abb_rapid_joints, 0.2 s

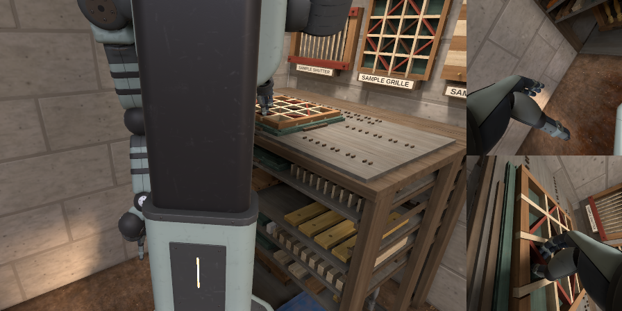R joints 119 -10 29 123 51 31 34, 436 -131 873, 2 -19 -98, 100 -7 3, 19, tips 13 24 104, 20 55 105, 5 55 105, -8 34 52. L joints 24 1 9 54 34 66 43, 155 258 490, 7 3 -100, -90 -42 -7, 81, tips 13 10 103, 18 -89 104, 3 -89 105, -11 -90 102. Torso joints 768. Base. Camera -578 -86 1150, 91 6 -40, 7 -100 3
T_ROB_R: MoveAbsJ [119.0,-10.2,28.9,123.3,50.6,30.9,34.0], vmax, fine, tool0;
T_ROB_R: g_MoveTo 18.7;
T_ROB_R: Set_thumb [12.6,23.7,104.4];
T_ROB_R: Set_index [19.6,55.0,105.4];
T_ROB_R: Set_middle [5.4,55.0,105.3];
T_ROB_R: Set_ring [-8.1,34.4,52.1];
T_ROB_L: MoveAbsJ [24.2,0.7,8.9,53.5,34.4,66.3,42.6], vmax, fine, tool0;
T_ROB_L: g_MoveTo 80.6;
T_ROB_L: Set_thumb [12.6,10.3,103.3];
T_ROB_L: Set_index [17.8,-89.0,104.3];
T_ROB_L: Set_middle [3.4,-89.5,105.3];
T_ROB_L: Set_ring [-10.6,-90.1,102.1];
Set_torso [767.8];
Set_base [0.0,0.0,0.0];

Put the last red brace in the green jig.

T_ROB_R: MoveAbsJ [121.3,-9.5,29.8,124.6,50.5,29.7,33.7], vmax, fine, tool0;
T_ROB_R: g_MoveTo 19.9;
T_ROB_R: Set_thumb [12.6,23.0,104.3];
T_ROB_R: Set_index [19.6,56.0,105.4];
T_ROB_R: Set_middle [5.4,56.0,105.4];
T_ROB_R: Set_ring [-8.2,34.0,54.3];
T_ROB_L: MoveAbsJ [24.2,0.7,8.9,53.5,34.3,66.3,42.5], vmax, fine, tool0;
